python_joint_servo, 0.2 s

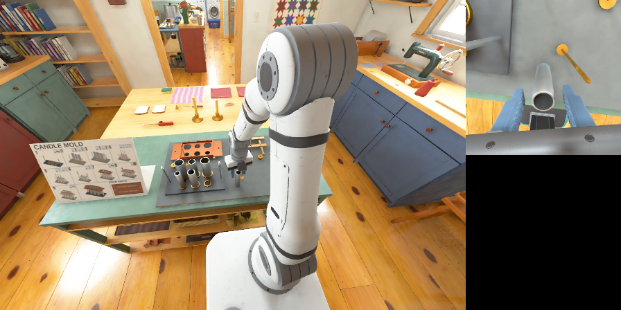R joints -10 16 135 0 29 -2, 415 65 126, 0 0 -100, 22 -98 0, 47. Torso joints 511. Base. Head -7 49. Camera 1 141 739, 65 -8 -75, -12 -99 0
arm.servo_j([-0.181, 0.285, 2.350, 0.001, 0.507, -0.041])
arm.gripper.move(0.047)
torso.move(0.511)
base.move(0.000, 0.000, 0.000)
head.move(-0.122, 0.855)

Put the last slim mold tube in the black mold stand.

arm.servo_j([-0.181, 0.311, 2.358, 0.001, 0.471, -0.041])
head.move(-0.120, 0.855)
